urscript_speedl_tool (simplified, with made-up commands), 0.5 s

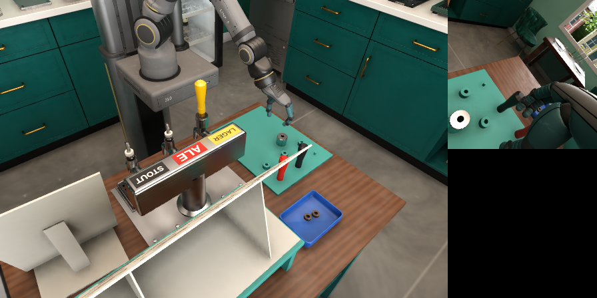R 175 590 731, 0 100 0, 78 1 -63, 46, tips 12 10 105, 20 68 106, 5 69 105. Base. Camera 747, 1 71 71, 100 -2 0

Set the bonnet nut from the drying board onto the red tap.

speedl(in_tool([0.076, 0.009, 0.162, 0.01, 0.00, 0.03]), a=5)
rq_move(110)
set_thumb([0.000, 0.000, 0.000])
set_index([0.000, 0.000, 0.000])
set_middle([0.000, 0.000, 0.000])
set_base([0.000, 0.000, 0.000])
